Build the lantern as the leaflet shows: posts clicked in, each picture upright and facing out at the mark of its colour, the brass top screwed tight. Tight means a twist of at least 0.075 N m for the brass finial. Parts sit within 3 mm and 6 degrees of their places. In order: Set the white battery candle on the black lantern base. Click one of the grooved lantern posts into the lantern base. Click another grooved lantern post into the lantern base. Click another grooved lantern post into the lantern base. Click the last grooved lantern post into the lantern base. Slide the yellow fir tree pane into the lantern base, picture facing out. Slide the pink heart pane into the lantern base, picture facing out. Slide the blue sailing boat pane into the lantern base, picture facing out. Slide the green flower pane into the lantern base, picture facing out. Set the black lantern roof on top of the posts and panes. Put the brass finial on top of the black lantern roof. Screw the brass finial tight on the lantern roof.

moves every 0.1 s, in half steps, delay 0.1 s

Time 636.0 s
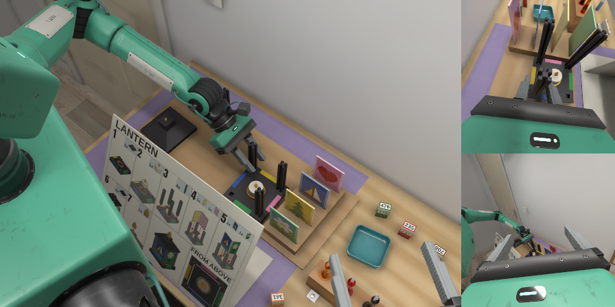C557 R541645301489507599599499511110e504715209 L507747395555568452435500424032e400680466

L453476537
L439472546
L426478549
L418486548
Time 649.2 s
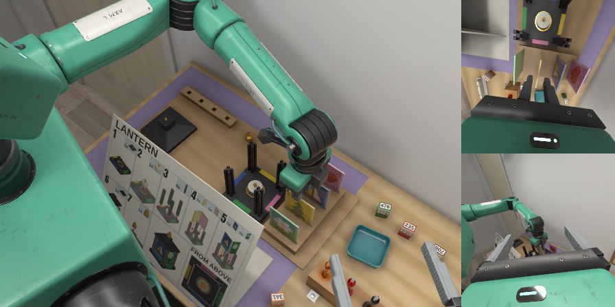C557 R541645300489507599599499511110e504715209 L529726364500600500568500574023e472650435

L503552503
L498548501
L497538503
L498520501
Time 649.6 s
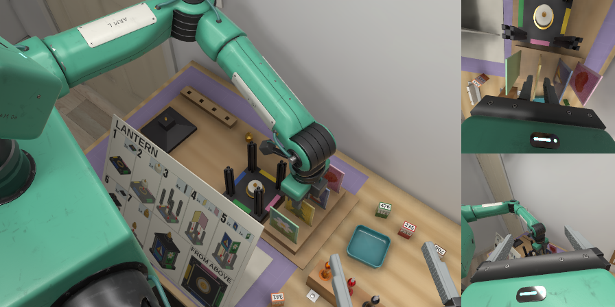C557 R541645301489507599599499511110e504715209 L530737364499600500567500574023e473656433

hold
L497498500
L496498501500500500477
hold
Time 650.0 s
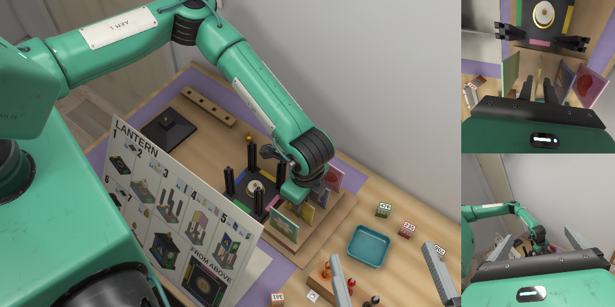C557 R541645300489507599599499511110e504715209 L530740364500600500567500574023e473658433

hold
hold
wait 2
L497478500
L497456500500498500500
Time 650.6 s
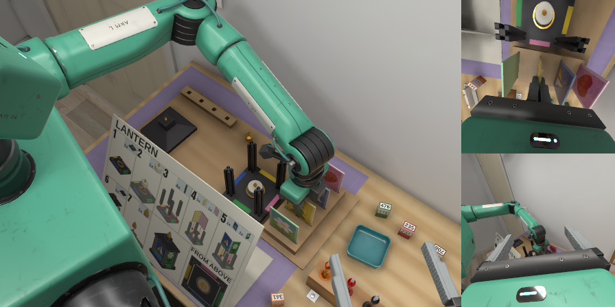C557 R541645301489507599599499511110e504715209 L529740364499600500567500574002e473658433

L499442498500488500500
L499438498500472500500
L497438497500454500500
L496438498500442500500
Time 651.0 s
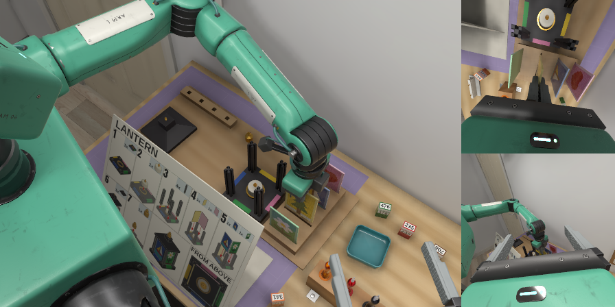C557 R541645300489507599599499511110e504715209 L530729364499600500559500581002e473652434

L496442498500432500500
L496442498500426500500
L494446499500424500500
L494446502500424500500
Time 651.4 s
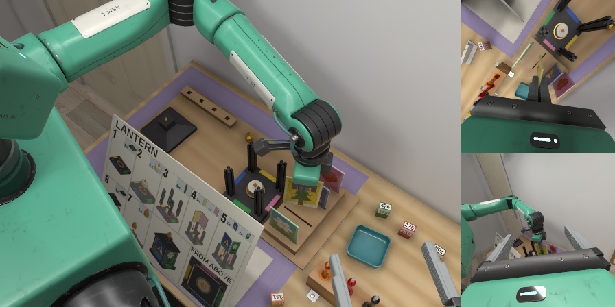C557 R541645301489507599599499511110e504715209 L529717363500600500514500599002e472646435

L491448505500424500500
L489450509500422500500
L486452512500424500500e487470513
L483454517498424501500e483468517
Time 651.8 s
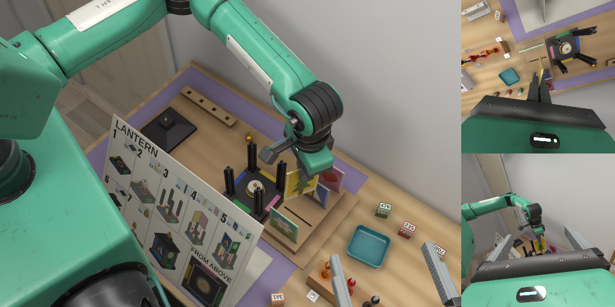C557 R541645300489507599599499511110e504715209 L528706364500600501458499591002e471640437

L478460524498424501500
L473470530500424500500
L473476536500424500500
L471480540500422500500
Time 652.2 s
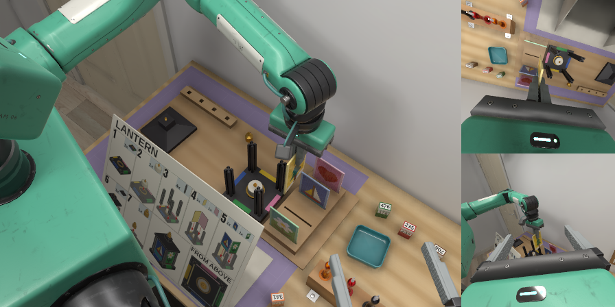C557 R541645300489507599599499511110e504715209 L524697369500600500416500554002e466634441

L472486541500422500500
L472494541500424500500
L473504543498424501500e465490527
L476510543498424501500e466494525
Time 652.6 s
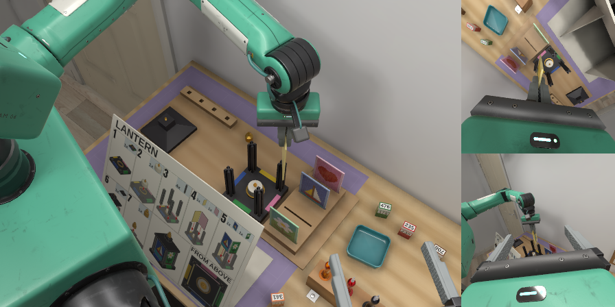C557 R541645301489507599599499511110e504715209 L519695378500600500400500500002e458632448

L476514540500426500500
L478518539500428500500
L481520534500436500500
L485518526500448500500
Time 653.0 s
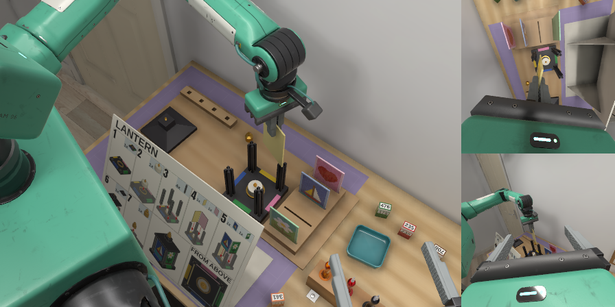C557 R541645300489507599599499511110e504715209 L514698387500600499415499447002e451631454

L488518517500464500500
L492520509500478500500
L494514505500490500500
hold
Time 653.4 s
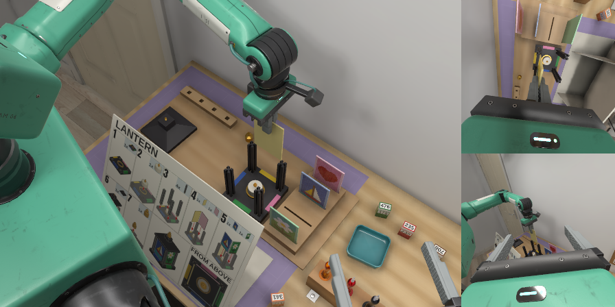C557 R541645301489507599599499511110e504715209 L512703391500600499434499425002e448634457

hold
L497496500500500500500
hold
hold
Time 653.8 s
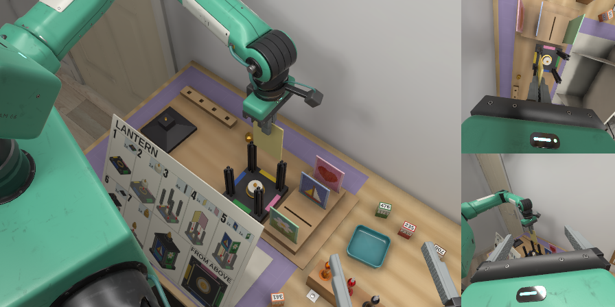C557 R541645301489507599599499511110e504715209 L512703391500600499435499424002e447634457

hold
L497504503
L495510504503498500500
L497512503
L497512500
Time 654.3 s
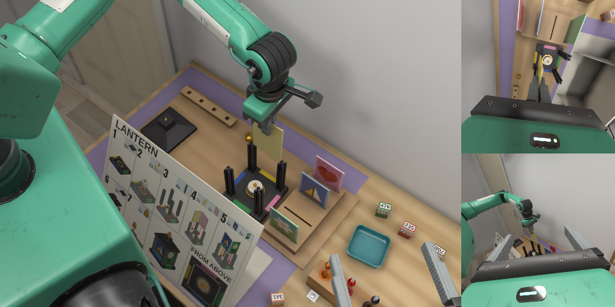C557 R541645301489507599599499511110e504715209 L512705391499600500436500423002e448634457

L497512500
L496510501
L496506501
hold
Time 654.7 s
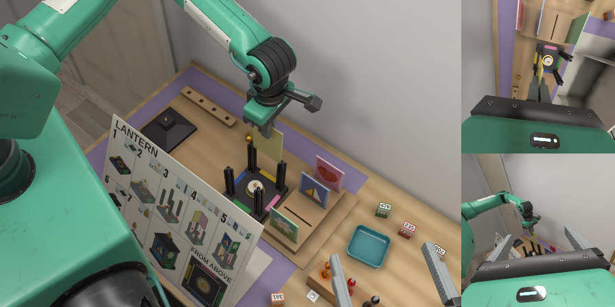C557 R541645301489507599599499511110e504715209 L512707391499600501436500423002e448636456

hold
hold
L498518501
L498540501
L497558500
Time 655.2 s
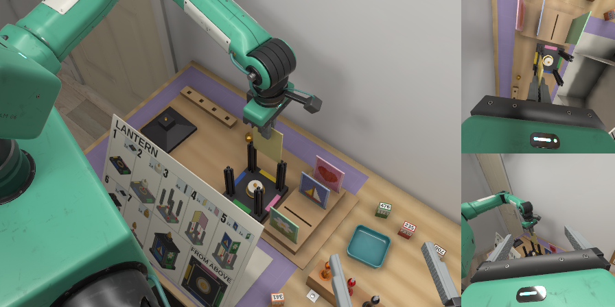C557 R541645300489507599599499511110e504715209 L512709391499600501436500423002e448637457

L497564500e509532495
Re502498499 L496570501e507534496
L497566503e506534498
Re497496503 L496558501
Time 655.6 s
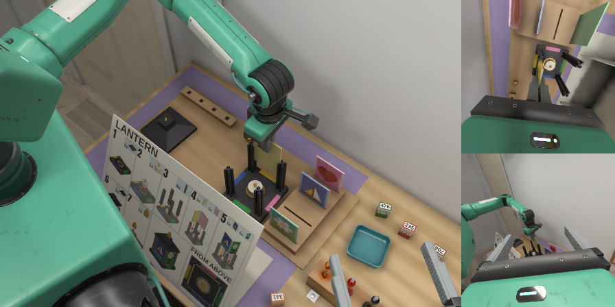C557 R541645301489507599599499511110e504715209 L512723391499600500436500423002e450644456

L497550500
L497536500
L496528501
L498512501
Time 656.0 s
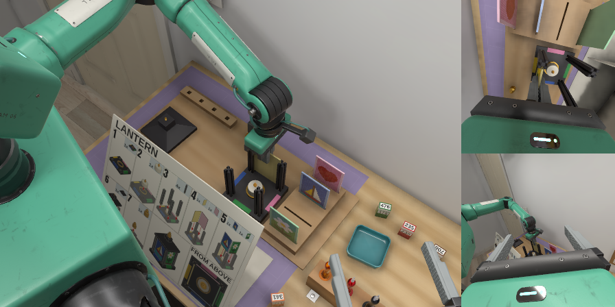C557 R541645300489507599599499511110e503715209 L512734391499600500436500423002e451649455

hold
L497502500
hold
L497502500500500500516
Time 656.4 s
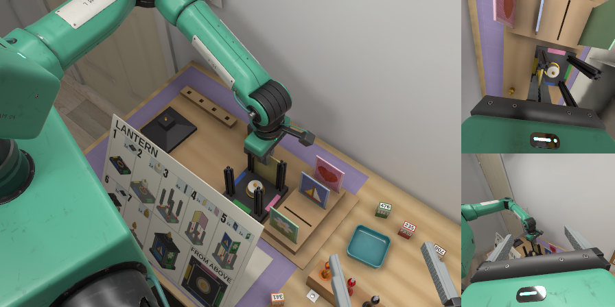C557 R541645300489507599599499511110e504715209 L512736391500600500436500423002e451650455

hold
hold
hold
L498494501
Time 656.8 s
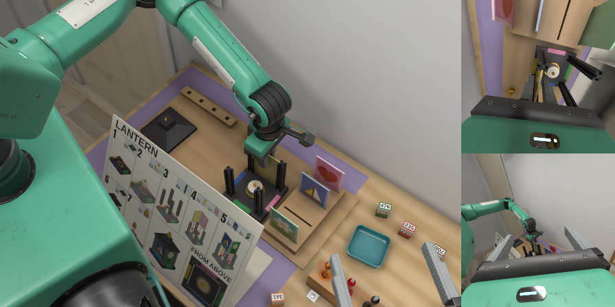C557 R541645301489507599599499511110e504715209 L512736391499600501436500423018e451650455

L498478501
L498460501
L503436500
L512426498
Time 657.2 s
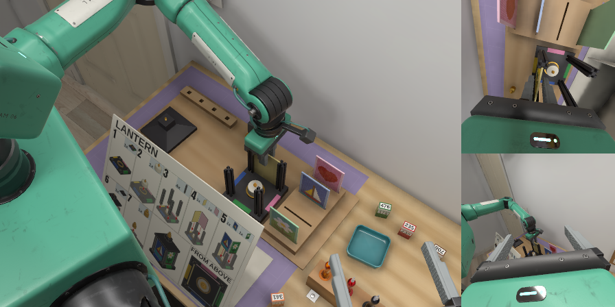C557 R541645301489507599599499511110e504715209 L512732391500600501436500423018e451648455

L545442491
L577472486500502500504
L594496482499504498500
L596508480499506498500
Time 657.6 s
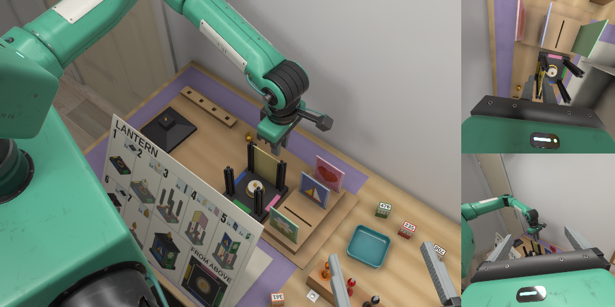C557 R541645301489507599599499511110e504715209 L521721390500600501435500424021e456643451

L592514483499506498500
L587516485
L568514488
L548510492
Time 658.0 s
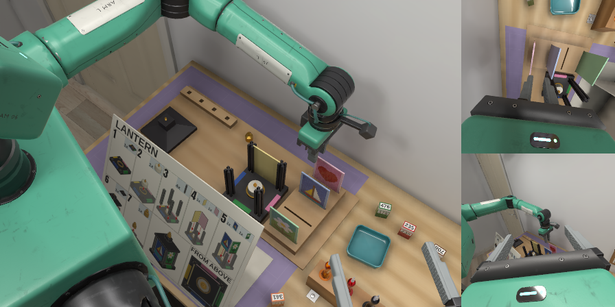C557 R541645301489507599599499511110e504715209 L542724386499600499433499426022e468647440

L523506496
hold
hold
L496498501
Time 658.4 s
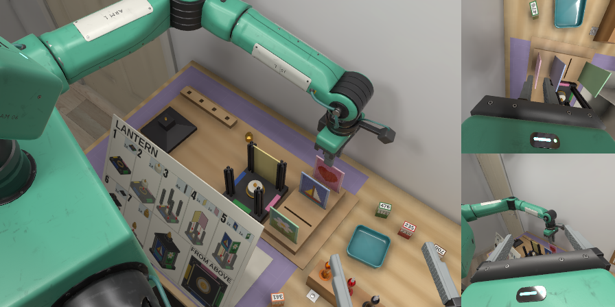C557 R541645300489507599599499511110e504715209 L549725385500600500433499426022e472649435

L497500500
L498516501
L498532504
L497546505
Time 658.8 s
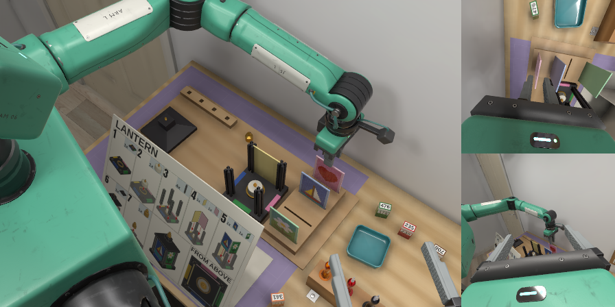C557 R541645300489507599599499511110e504715209 L549727385500600500433500426022e473650435

L497552505
L498548504
L498536501
L497520500
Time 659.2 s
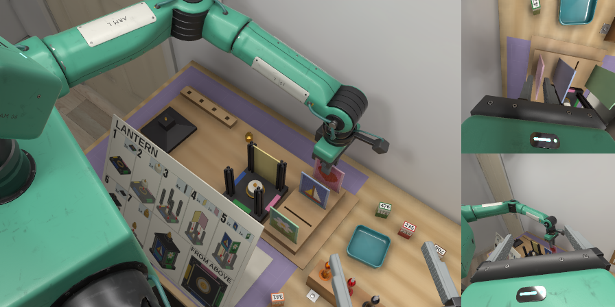C557 R541645301489507599599499511110e504715209 L549737386500600500433500426022e473656434

hold
hold
L496498501500500500478
hold
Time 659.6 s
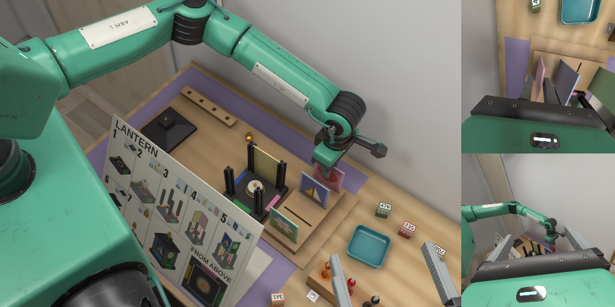C557 R541645300489507599599499511110e504715209 L549740386500600500433500426022e473657433

hold
hold
hold
hold
L497478500
